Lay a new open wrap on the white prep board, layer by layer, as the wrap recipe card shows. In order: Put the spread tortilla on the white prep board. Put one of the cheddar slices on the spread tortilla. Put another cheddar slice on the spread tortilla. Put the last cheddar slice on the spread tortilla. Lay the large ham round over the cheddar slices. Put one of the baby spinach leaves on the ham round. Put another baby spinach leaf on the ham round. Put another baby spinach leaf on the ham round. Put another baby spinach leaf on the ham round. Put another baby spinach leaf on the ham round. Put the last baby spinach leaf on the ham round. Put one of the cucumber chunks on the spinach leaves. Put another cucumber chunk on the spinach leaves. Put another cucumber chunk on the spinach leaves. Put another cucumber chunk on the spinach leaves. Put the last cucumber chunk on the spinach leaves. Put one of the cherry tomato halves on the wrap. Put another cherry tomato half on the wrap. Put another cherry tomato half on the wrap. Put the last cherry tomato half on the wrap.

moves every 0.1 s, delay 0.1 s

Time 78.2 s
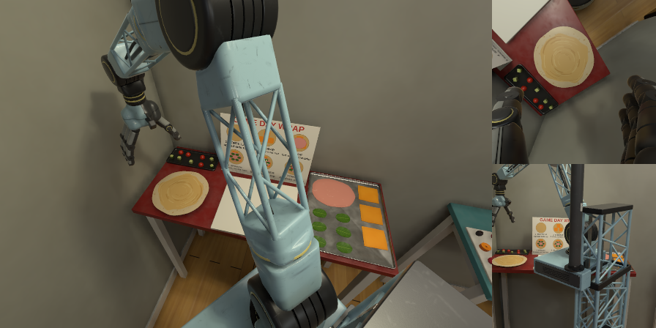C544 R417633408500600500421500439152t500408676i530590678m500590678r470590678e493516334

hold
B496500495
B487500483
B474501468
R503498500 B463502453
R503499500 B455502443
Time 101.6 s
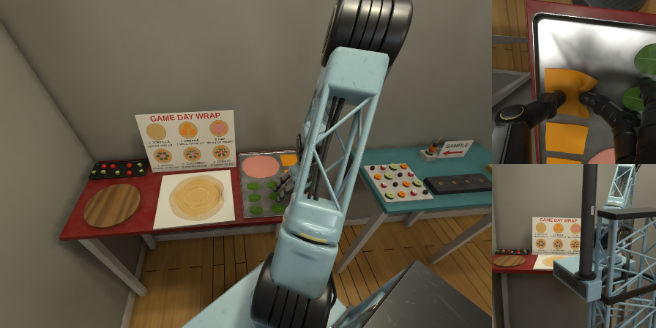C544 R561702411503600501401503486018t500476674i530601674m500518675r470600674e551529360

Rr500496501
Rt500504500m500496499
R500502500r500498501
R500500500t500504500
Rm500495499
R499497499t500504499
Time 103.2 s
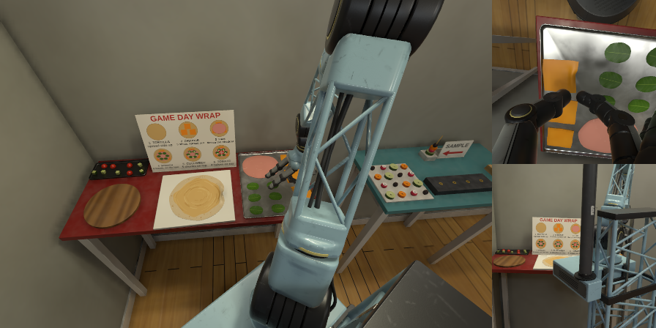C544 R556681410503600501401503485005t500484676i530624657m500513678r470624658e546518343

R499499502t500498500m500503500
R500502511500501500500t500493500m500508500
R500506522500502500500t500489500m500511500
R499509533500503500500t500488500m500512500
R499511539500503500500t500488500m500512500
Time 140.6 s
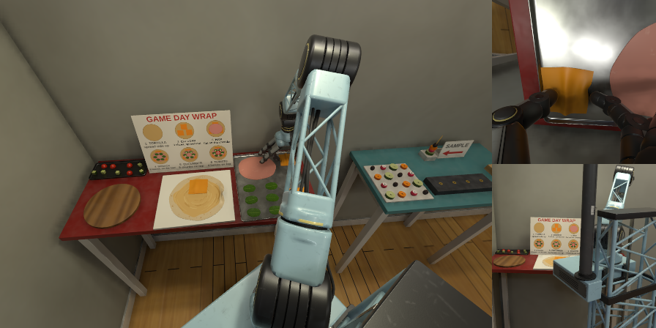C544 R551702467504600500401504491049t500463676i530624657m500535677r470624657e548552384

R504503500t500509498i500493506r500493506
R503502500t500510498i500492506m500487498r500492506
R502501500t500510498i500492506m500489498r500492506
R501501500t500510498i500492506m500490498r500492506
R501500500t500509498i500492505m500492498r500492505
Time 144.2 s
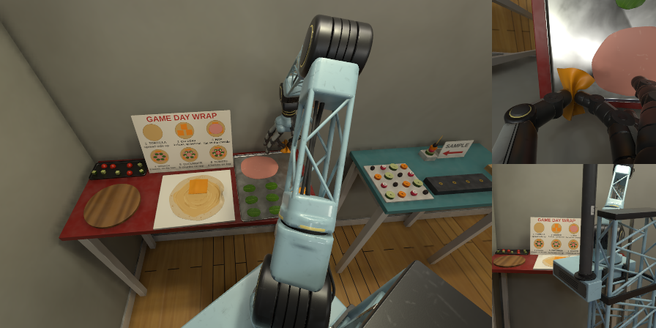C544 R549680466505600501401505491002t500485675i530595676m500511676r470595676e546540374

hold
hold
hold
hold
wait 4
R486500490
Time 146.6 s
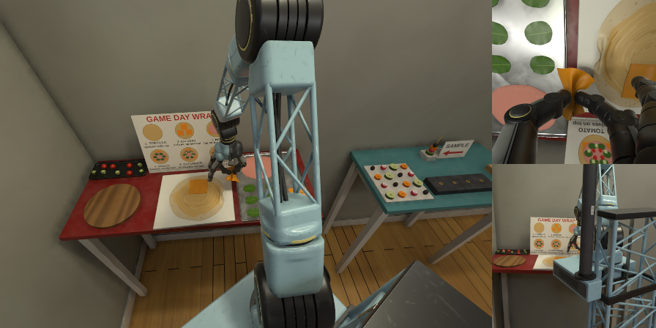C544 R482683422503600501400503491002t500485675i530595676m500511676r470595676e513524357

R454502470
R454502471500500501500
R455501470
R455502471
R456505473499499501500
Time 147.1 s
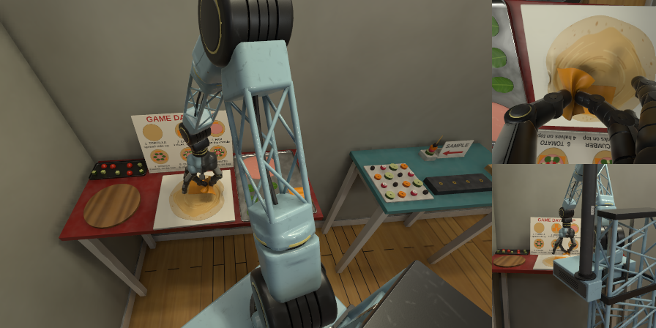C544 R458684406503600501400503491002t500485675i530595676m500511676r470595676e501522351

R459510476
R466518484
R473524491500500501500
R479526497
R484523499
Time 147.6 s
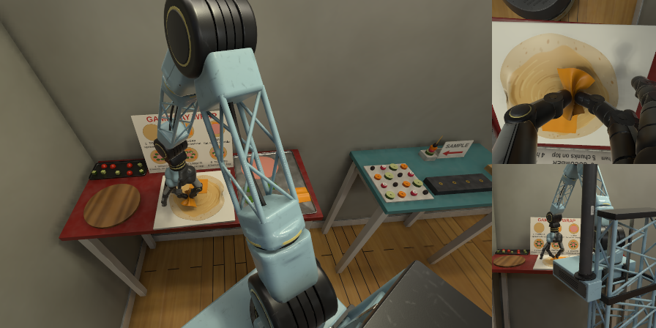C544 R439693397502600500400502491002t500485675i530595676m500511676r470595676e488527352

R491514499t500504498i500508496m500494498r500507497
Rt500495500i500520489m500506501r500517491
Rt500488501i500520488m500514502r500522487
Rt500487501i500516489m500515502r500519487
Rt500491501i500513489r500514489
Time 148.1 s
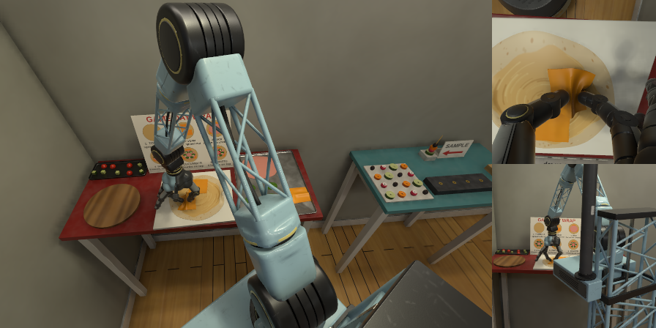C544 R436698396502600500400502490017t500478675i530613666m500519677r470614666e482531355

Rm500504501
Rt500499500m500501500
Ri500502499
hold
R500499500
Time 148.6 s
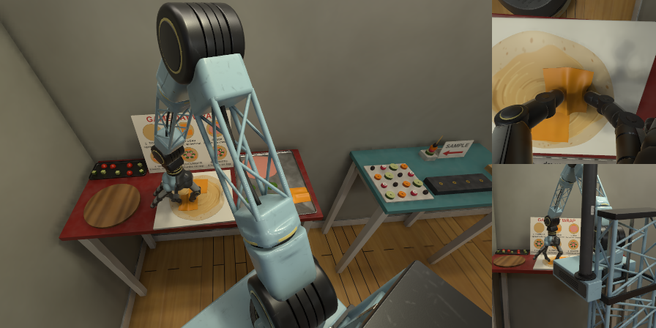C544 R436698396501600500400501490030t500472676i530625656m500526678r470624657e483531355

hold
hold
hold
R504487500
R511475501t500498500m500502500
R528477503t500494500m500506500
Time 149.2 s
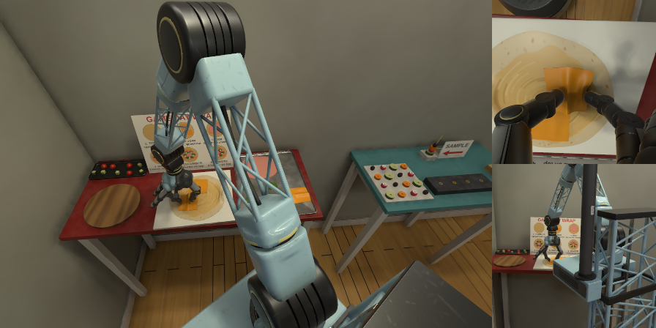C544 R437696396502600500400502490030t500472676i530624657m500526678r470624657e484530354

R544488505t500491500m500509500
R552495508500499499500t500491500m500509500
R553497507
R552497506499499499500
R552497507t500498500
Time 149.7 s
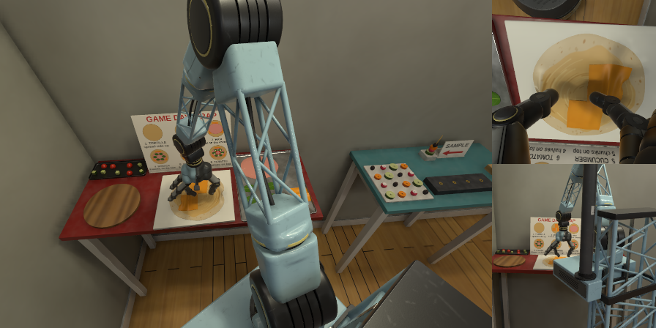C544 R458689399502600501401502489049t500463676i530624657m500536678r470624657e498523351

R553497507500499499500
R553497506
R552497506
R552497506500499499500
R552497507
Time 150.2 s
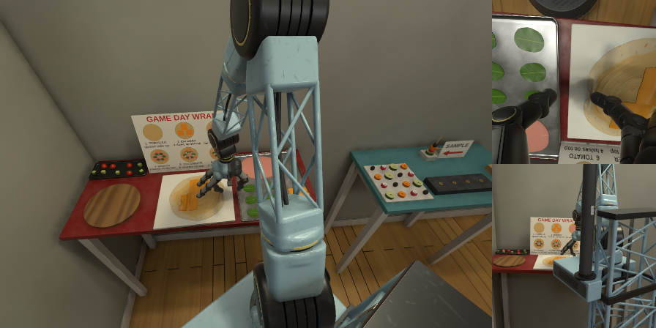C544 R487687403502600501401502488052t500461676i530624657m500537678r470624657e514519349

R552497507
R553497506500500498500
R553497506500499498500
R552497506
R553497506
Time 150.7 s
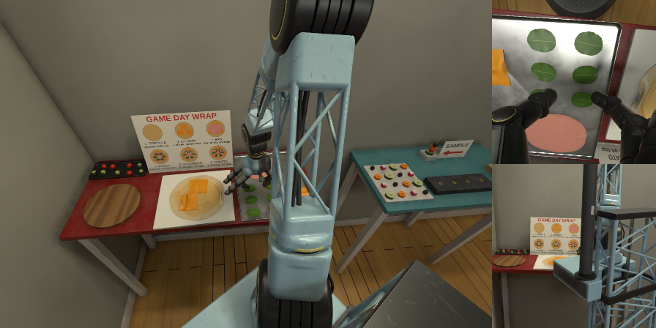C544 R515685407503600501401504486052t500461676i530624657m500537678r470624657e528518347

R553499506500499499500
R552501506
R551505507
R550508507
R542510505500500499500
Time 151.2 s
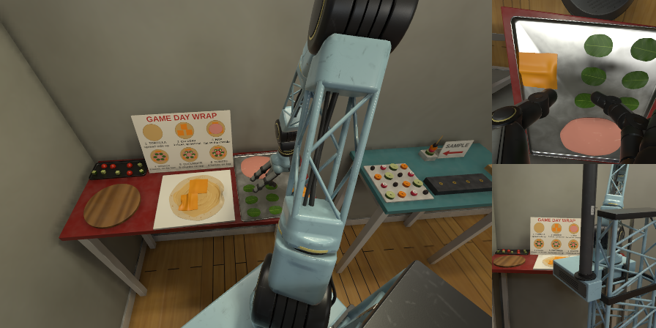C544 R543686410504600501401504484052t500461676i530624657m500537678r470624657e542519347

R531509504
R517505502
hold
R500500500
hold
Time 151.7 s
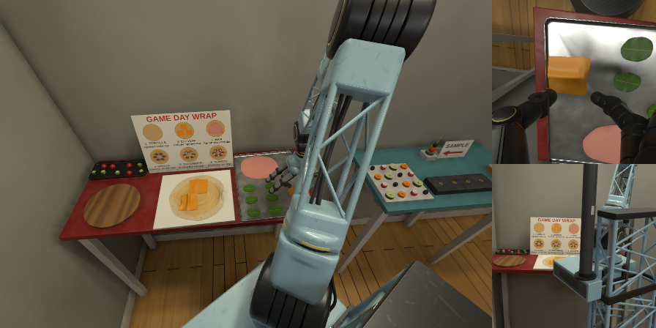C544 R557689412504600501401504484052t500461676i530624657m500537678r470624657e549522350

R500502499t500499500m500501500
R501510496500499500500
R501519493500498500500
R501523494500497500500
R501522494
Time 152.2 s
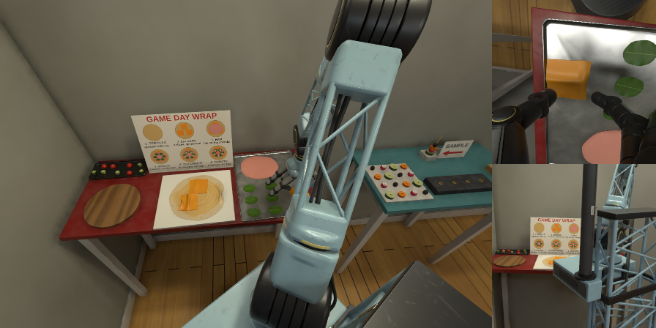C544 R557693411504600501402504483053t500461676i530624657m500537678r470624657e550524353

R501518496
R500514499
R500508500
Rt500502500m500498500
R502503500
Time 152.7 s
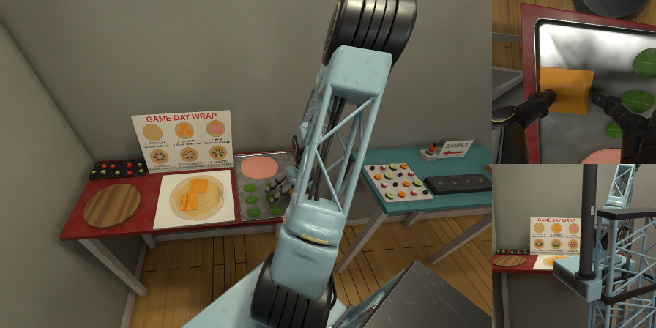C544 R557702409504600501402504481053t500461676i530624657m500537677r470624657e551528359

R503503501t500505499i500496503m500493499r500496503
R503503501t500508498i500493506m500487498r500493506
R503503501i500492506r500492506
R503502500t500510498i500492506m500487498r500492506
R502502500t500511498i500492506m500488498r500492506
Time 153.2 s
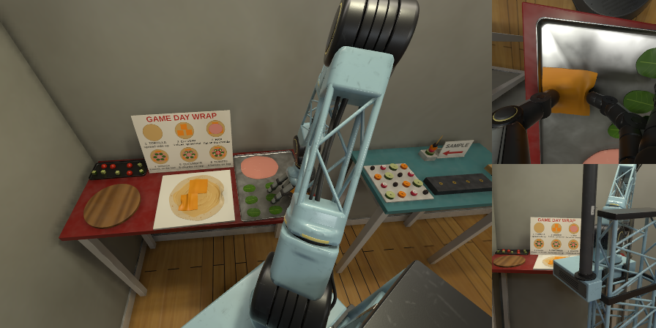C544 R558702409504600501402504481038t500466674i530618662m500527675r470618662e552529359

R502501500t500511499i500492505m500490498r500492505
R502501500t500510499i500492505m500491499r500492505
R502501500t500509499i500492505m500492499r500492505
R502501500t500508499i500492505m500493499r500492505
R502501500t500508499i500492505m500493499r500492505
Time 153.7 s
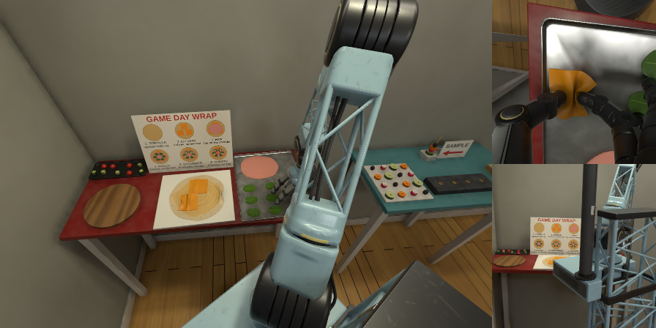C544 R560702410505600501402505481013t500478673i530606670m500514674r470606670e552529359

R502501500t500507499i500493503m500494499r500492504
R502501500t500507499m500494498r500494503
R502501500t500507499i500496502m500493498
R503501501t500507499i500496502r500496502
R503502501t500507498m500492497
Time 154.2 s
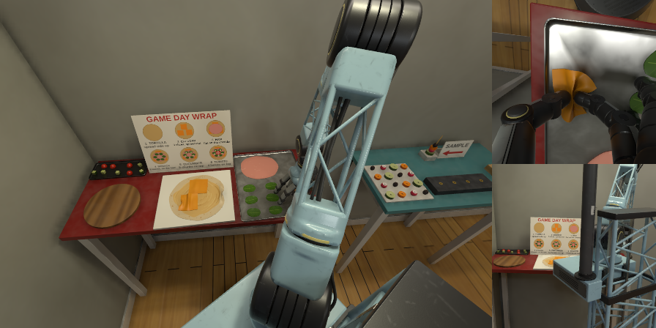C544 R561702410504600501402504481004t500483673i530598675m500511674r470599675e554529359

Rt500507498m500490497
R502502500t500507498
hold
R501502500t500507498m500489496
hold
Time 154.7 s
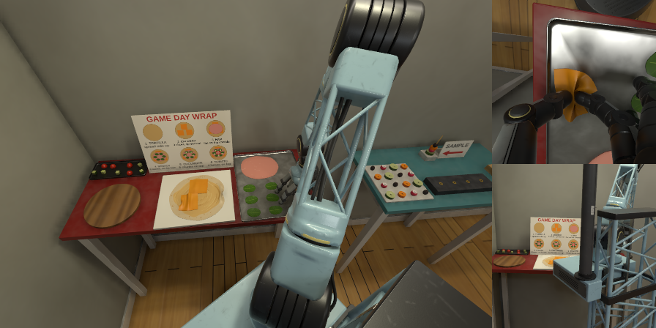C544 R562702410504600501402504481002t500486674i530596676m500511676r470597676e554529359

Rm500488496
R501501500
R501500500t500507497
R500498500t500508497
R500494500m500488495
R499485499
R498477499t500509497m500488495
R495470499
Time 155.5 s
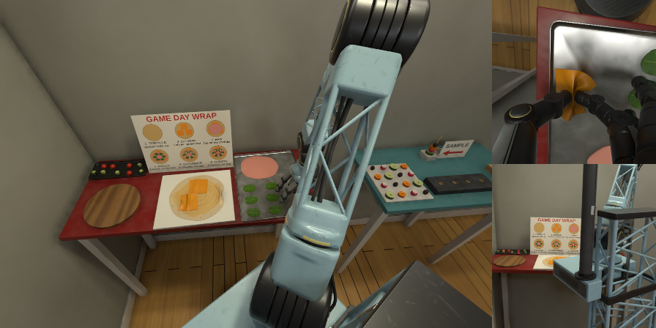C544 R561698410504600501402504481002t500485674i530595676m500511676r470595676e553527356

R491466498
R487466497m500487495
R486470497
R490482499t500509496
Rt500510496
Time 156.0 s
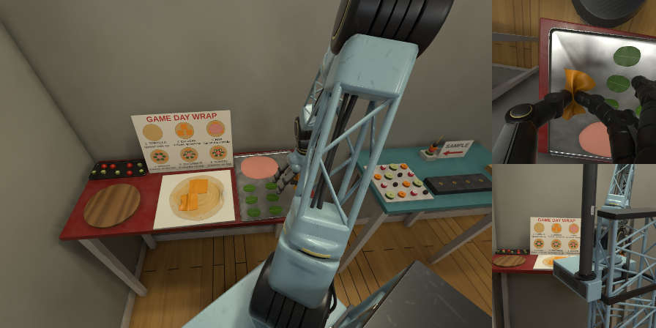C544 R556681409505600501402505481002t500485675i530595676m500511676r470595676e548518343

Rm500487494
hold
hold
hold
R500500500
hold
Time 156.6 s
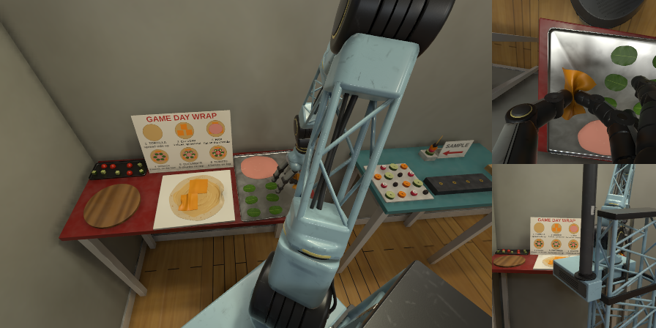C544 R556681409504600501402504481002t500486675i530595676m500511676r470595676e548517341

hold
R483501498
R465502497500501501500
R452502495
R448502494500502502500
R447502495
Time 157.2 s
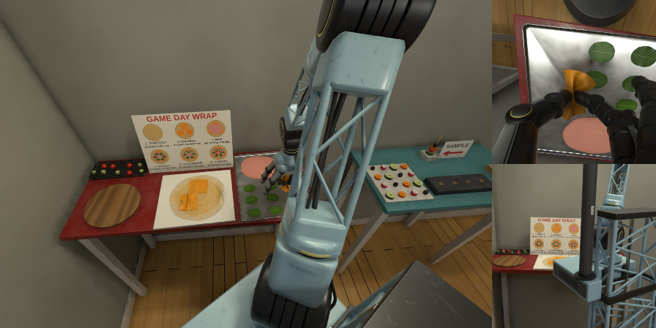C544 R540682407504600501402504482002t500486675i530595676m500511676r470595676e542516342

R447502495499502502500
R446502494499502502500
R446503494500501503500
R447503494500501503500
R447502495500502503500
